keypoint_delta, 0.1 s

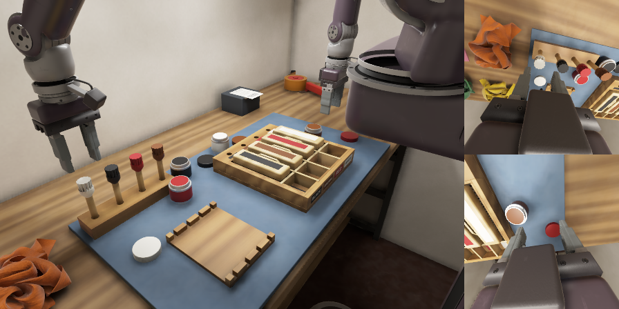R 306 357 912, 0 100 1, 64 0 77, 70. L -292 291 495, 1 100 0, 63 -1 78, 43. Base. Camera 1276, -1 50 87, 100 2 0

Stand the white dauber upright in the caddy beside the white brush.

R500500500500500500500500500 L494515496498501499498500499 B500500500
